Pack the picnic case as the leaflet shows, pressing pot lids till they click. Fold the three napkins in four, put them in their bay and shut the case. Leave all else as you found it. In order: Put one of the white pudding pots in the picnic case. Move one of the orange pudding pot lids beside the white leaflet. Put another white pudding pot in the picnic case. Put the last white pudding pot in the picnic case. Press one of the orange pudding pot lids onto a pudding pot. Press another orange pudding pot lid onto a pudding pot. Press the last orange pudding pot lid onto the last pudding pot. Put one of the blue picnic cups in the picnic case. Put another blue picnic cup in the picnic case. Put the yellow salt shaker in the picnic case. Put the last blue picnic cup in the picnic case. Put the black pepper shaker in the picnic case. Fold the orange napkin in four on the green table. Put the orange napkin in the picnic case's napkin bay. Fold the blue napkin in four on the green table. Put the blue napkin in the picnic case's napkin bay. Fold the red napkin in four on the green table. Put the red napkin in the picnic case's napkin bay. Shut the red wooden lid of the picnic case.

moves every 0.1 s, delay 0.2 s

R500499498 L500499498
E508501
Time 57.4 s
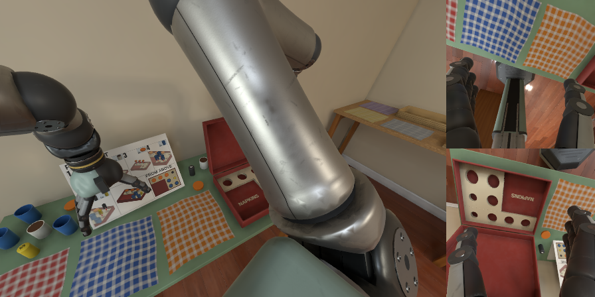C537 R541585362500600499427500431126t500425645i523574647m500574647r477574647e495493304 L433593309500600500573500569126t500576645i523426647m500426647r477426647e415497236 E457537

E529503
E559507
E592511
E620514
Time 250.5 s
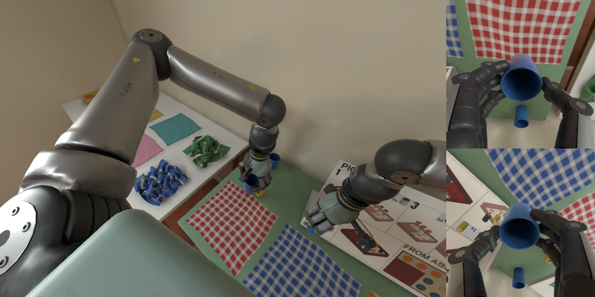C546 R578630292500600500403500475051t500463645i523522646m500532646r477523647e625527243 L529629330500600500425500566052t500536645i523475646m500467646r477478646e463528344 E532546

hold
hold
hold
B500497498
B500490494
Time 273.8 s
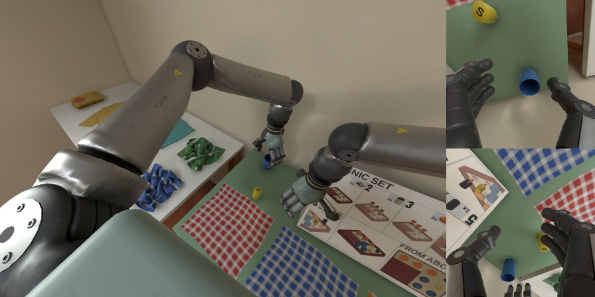C546 R561633310500600499406500467060t500461645i523538647m500538647r477538647e607530264 L551633367499600500453500588079t500550645i523453647m500452647r477452647e489535338 E532546

R470508528500503500500e465508525 L514511516501501500500
R471511528500503500500 L510508511501501500500
R474514526501503500500 L506504506
R479515522501503501500 L503502502
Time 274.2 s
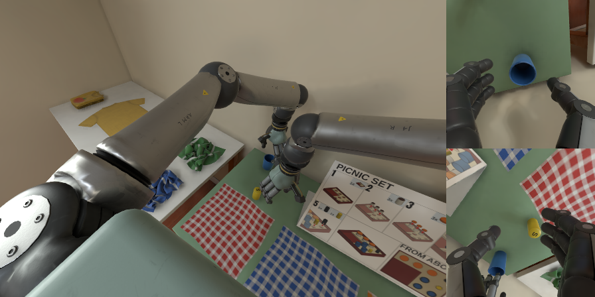C546 R547636322500600499404500471060t500461645i523538646m500538647r477538647e592534275 L558639376500600499455501589079t500550645i523453647m500452647r477452647e501543333 E532546

R489510513 L500500500
R496503504501501500500
R500499499
hold
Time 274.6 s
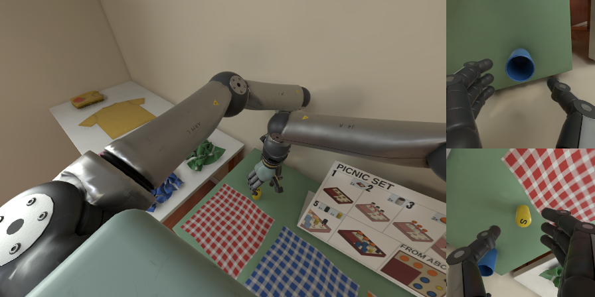C546 R540642331500600500403500475060t500461645i523538646m500538647r477538647e584539279 L560640378500600499455500589079t500550645i523453647m500452647r477452647e503545332 E532546

hold
hold
hold
L499500497
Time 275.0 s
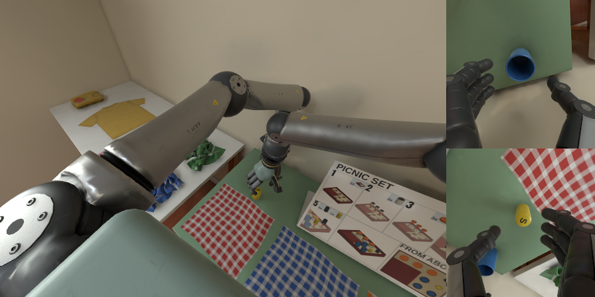C546 R540642331500600500403500475060t500461645i523538646m500538647r477538647e584539279 L560640378500600500455500589079t500550645i523453647m500452647r477452647e502545332 E532546

hold
L499499497
hold
hold
hold
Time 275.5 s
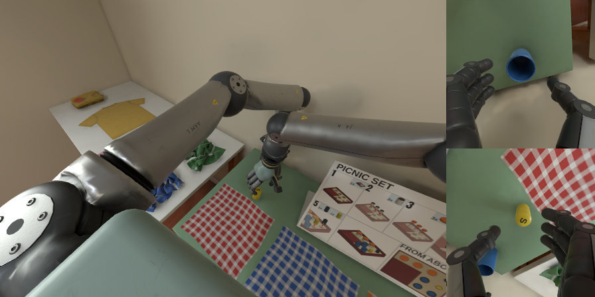C546 R540642331500600500403500475060t500461645i523538646m500538647r477538647e585539279 L560640378500600500455500589079t500550645i523453647m500452647r477452647e502545332 E532546

R499505500501500500500t500503500i500497500m500497500r500496500 L499504498t500497500i500502500m500503500r500503500
R497510501503501501500t500505500i500495500m500495500r500495500 L500509499t500496500m500502500r500502500
R496515502505501501500t500501500i500499500m500499500r500499500 L500513499t500498500i500501500r500501500
R496518503505501501500t500505500i500498500m500498500r500498500 L501514499t500499500i500501500m500501500r500501500
R497517502504501501500t500501500 L500515498t500494500i500503500m500504500r500503500
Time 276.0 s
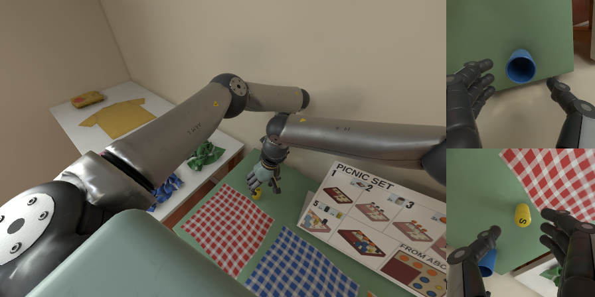C546 R539645332499600503403500476054t500463645i523535646m500535647r477535647e585542280 L560643378500600500455500589076t500547645i523454647m500454647r477454647e504548331 E532546

R498515500t500503500m500498500 L499513498t500501500i500500499m500501500r500500499
R499514499t500508499i500496500m500495500r500495500 L499512498t500496500i500503500m500503500r500503500
R499514499501500500500t500501500i500500501m500499500r500499500 L499512498t500502500i500499500m500499500r500499500
R500512499t500499500i500499500m500499500 L499510498
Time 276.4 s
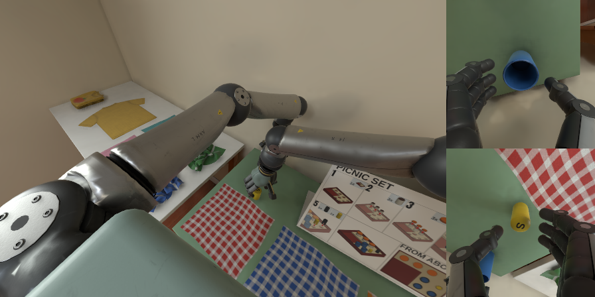C546 R538653333498600507403500476051t500465645i523535646m500534647r477534647e585547280 L560650378500600499455500589072t500545645i523455646m500456647r477455646e505553330 E532546

R500510499 L499509497i500499500r500499500
R500505499 L499504498
hold
hold
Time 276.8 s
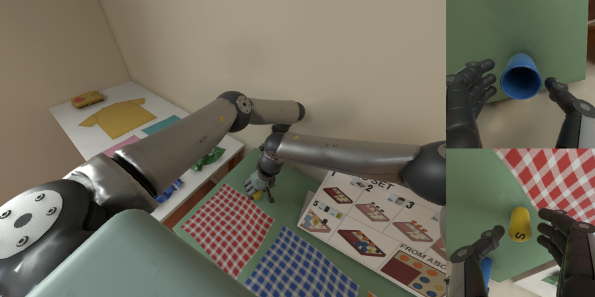C546 R538658333498600508403500476049t500466645i523533647m500533647r477533647e585550281 L560654378500600500455500589073t500546645i523455647m500456647r477455647e506556330 E532546

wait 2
Rt500502500i500499500m500498500r500498500 Lt500499500i500502500m500502500r500502500
Rt500505500i500495500m500495500r500495500 Lt500495500i500505500m500505500r500505500
hold
Rt500505500i500495500m500495500r500495500 Li500505500m500505500r500505500
Rt500505500i500495500m500495500r500495500 Lt500495500i500505500m500505500r500505500
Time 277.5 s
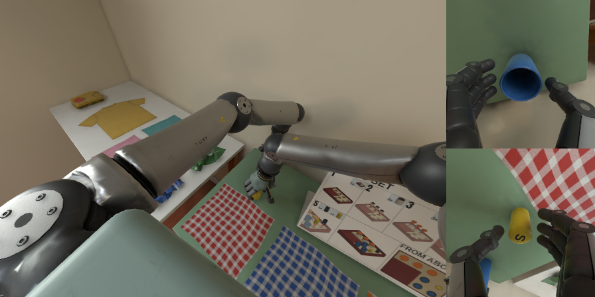C546 R538658333498600508403500476045t500468645i523531646m500530647r477530647e585550281 L560654378500600500455500589069t500545645i523457647m500458647r477458647e506556330 E532546

Rt500505500i500495500m500495500r500494500 Lt500495500i500505500m500505500r500505500
Rt500505500i500495500m500495500r500495500 Li500505500m500505500r500505500
Rt500505500i500495500m500495500r500495500 Lt500495500i500505500m500505500r500505500
Rt500505500i500495500m500495500r500495500 Lt500495500i500505500m500505500r500505500
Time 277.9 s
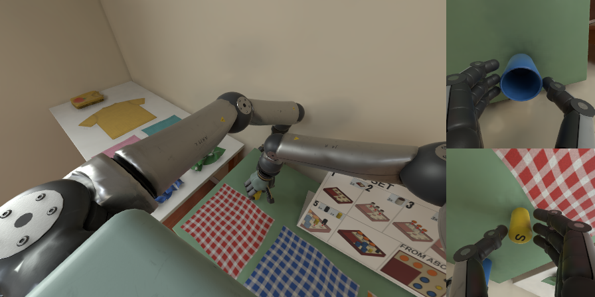C546 R538658333498600508403500476034t500473645i523525646m500525647r477525647e585550281 L560654378500600500455500589059t500540645i523463647m500463647r477463647e506556330 E532546

Rt500499500i500495500m500499500r500495500 Lt500495500i500505500m500505500r500505500
Rt500499500i500495501r500495500 Lt500500499i500505500m500501500r500505500
Ri500495500m500500499r500494500 Li500505500m500499500r500505500
Ri500495500r500494500 Lt500501500i500505500r500505500
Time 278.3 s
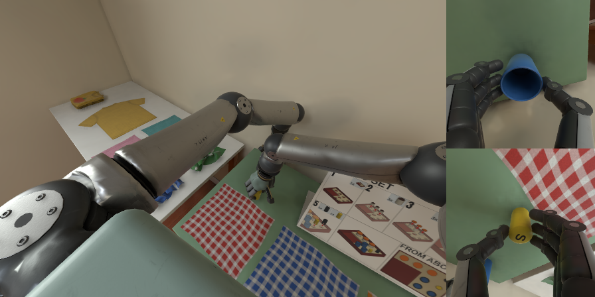C546 R538658333498600508403500476031t500474645i523520646m500523647r477519647e585550281 L560654378500600500455500589052t500536645i523468647m500467647r477468647e506556330 E532546

Ri500494500r500494500 Li500505500r500505500
Ri500495500r500494500 Li500505500r500505500
Ri500495500r500494500 Li500505500r500505500
Ri500494500r500494500 Li500501500r500505500
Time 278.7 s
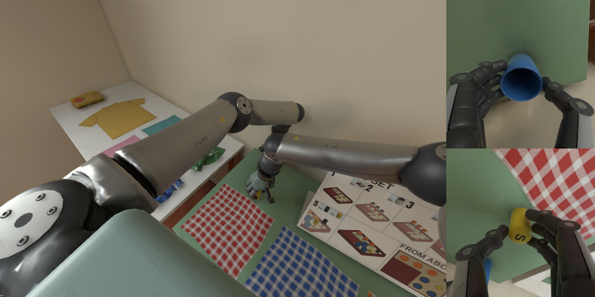C546 R538658333498600508403500476032t500474645i523514647m500524647r477513647e585550281 L560654378500600500455500589054t500538645i523474647m500466647r477474647e506556330 E532546

Ri500494500r500494500 Lr500505500
Ri500494499 Li500499500r500502500
Rt500503499i500499499m500499500r500498499 Lt500494499i500504499m500503499r500502499
Rt500507498i500499499m500497500r500497498 Lt500489498i500506498m500505499r500504498
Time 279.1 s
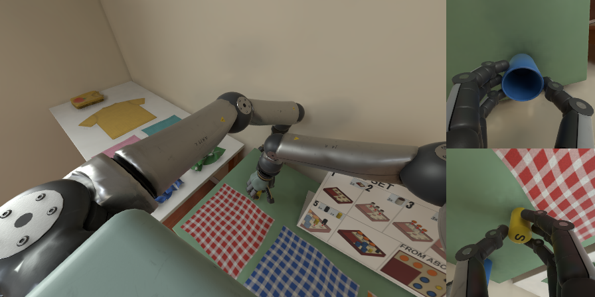C546 R538658333498600508403500476032t500473645i523508647m500524646r477507648e585550281 L560654378500600500455500589055t500538645i523475647m500466647r477478647e506556330 E532546

Lt500485497i500508498m500507499r500506498
Rt500507498i500499499m500497499r500497498 Lr500507498
Rt500507498i500498499m500496499r500496498 Li500509498m500507499r500508498
Rt500508498m500495499
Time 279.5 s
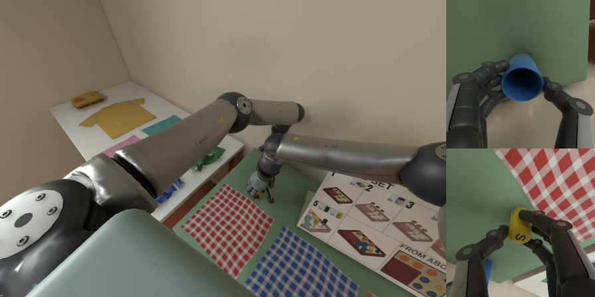C546 R538658333498600508403500476030t500475645i523506646m500523647r477506647e585550281 L560654378500600500455500589051t500536645i523476646m500468646r477478646e506556330 E532546

hold
Rt500508498i500498499m500494498r500495498 Lr500507498
R500498498 L499497498
R500492498i500497499m500493498 L499492498
